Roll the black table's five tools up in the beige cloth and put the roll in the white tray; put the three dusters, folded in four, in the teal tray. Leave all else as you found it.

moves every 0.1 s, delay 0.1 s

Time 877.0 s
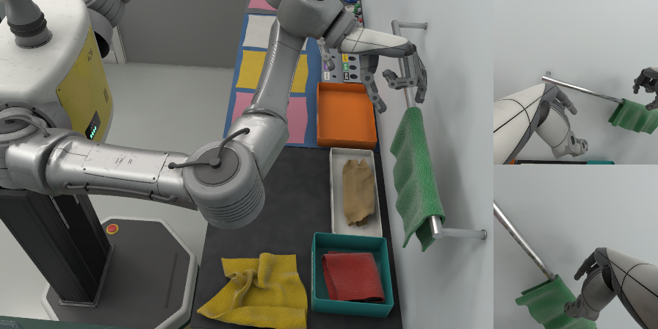C550 R573639397532581451591459492029t513519634i516583635m507547581r489543571e495632348 L560659453516550415402517492035t513485634i516414636m507453580r489456572e475608554

R506502500 L501497498
hold
L498498498
hold
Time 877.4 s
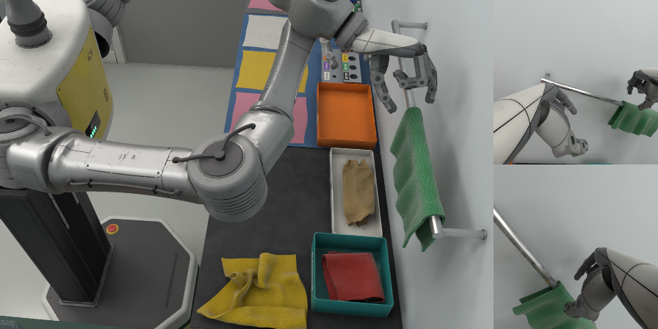C550 R576640398533580450590458492029t513519634i516583635m507547581r489543571e496633349 L561659452516549414402517491035t513485634i516414636m507453580r489456572e475609555

hold
hold
hold
R499499498 L499499498
R498499497 L499499497
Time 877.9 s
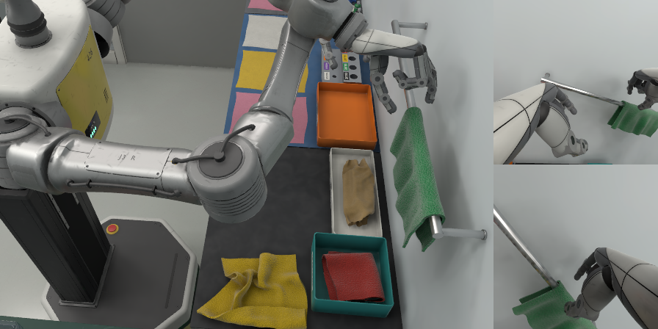C550 R576640398533580450590458492029t513519634i516583635m507547581r489543571e496633349 L561659452516549414402517491035t513485634i516414636m507453580r489456572e475609555

R498499497 L498499497
L498499498
hold
hold
R499499499500500502500t500501500i500499500
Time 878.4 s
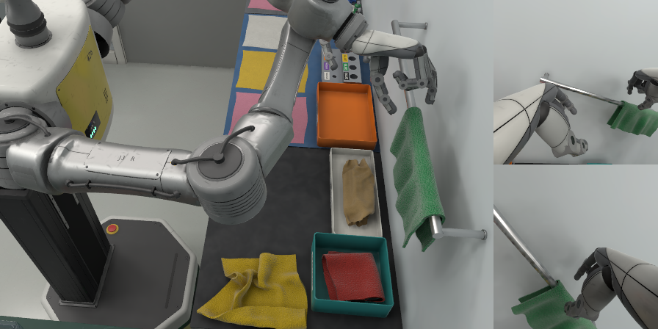C550 R576640397533580450590458492029t513519634i516583635m507547581r489543571e496633348 L560659452516549414402517491035t513485634i516414636m507453580r489456572e475609555

R500500499500500504500
R502500499501500507500
R505500499501500511500
R507500499501500515500
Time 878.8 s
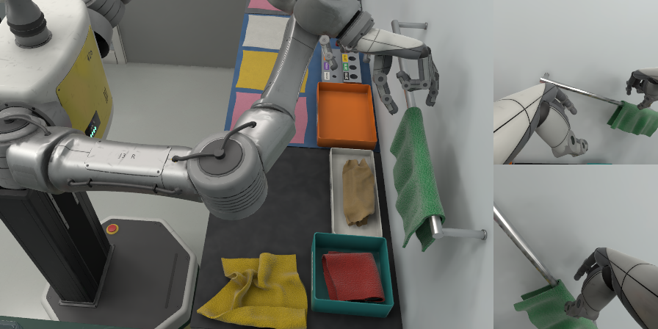C550 R577640397524584451594468491028t514520634i517582635m507547581r489543571e496631351 L560659452516549414402517491035t513485634i516414636m507453580r489456572e475609555

R507500500501500516500e502489520
R506501500502499515500e502490519
R505502499502499513500t500501500i500499500
R504505498501500509500t500504500i500496500m500500499r500500499
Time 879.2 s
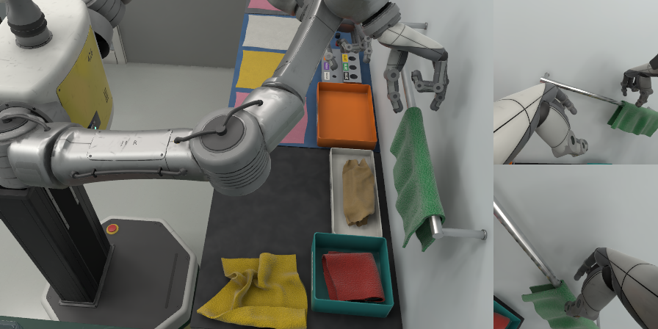C550 R579642397504588452599491491028t514520634i517582635m507547581r489543571e497627359 L560659452516549414402517491035t513485634i516414636m507453580r489456572e475609554

R502509499501500505500t500501500i500499500r499500500
R501511499r499500500
R500512499r500500501
R499511499m500500501r501500500
